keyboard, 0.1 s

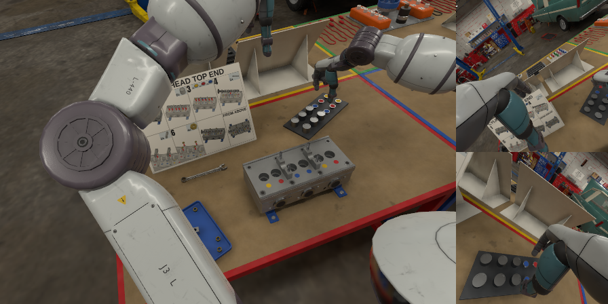R 308 620 855, 0 100 0, -34 0 94, 46, tips 22 9 153, 22 95 154, 8 54 93. L 44 314 687, 0 100 0, 33 0 -95, 119, tips 22 14 152, 30 -130 154, 6 -130 154. Base. Camera 752, -7 73 68, 100 9 0

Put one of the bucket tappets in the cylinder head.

R> f6 s2 e1 x10 thumb 0 3 0
